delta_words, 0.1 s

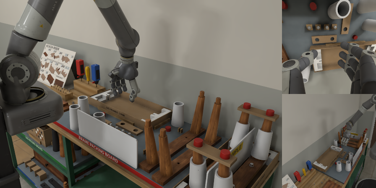R -73 497 1185, -6 98 21, -68 -19 70, 61, tips 0 -45 176, 30 40 178, 0 40 178, -30 40 178. Base. Camera 1515, 0 39 92, 100 0 0

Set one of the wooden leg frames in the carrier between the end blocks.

R right 19 up 14 near 48 tipaway 1 cw 12 close 1t500502500i500501500m500500500r500501500 B500500500
